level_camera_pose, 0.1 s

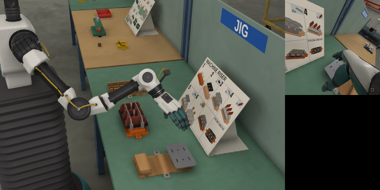R 150 823 1218, 22 97 6, 70 -12 -70, 96, tips 15 -12 123, 21 105 125, 4 107 125, -13 107 122, -28 103 103. Base. Camera 960, 0 50 87, 100 -1 0
R538706555522597506570488430096t500500500i500500500m500500500r500500500l500500500 B500500500

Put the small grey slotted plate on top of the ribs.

R538706550519598507581489443096i500501500l500502499
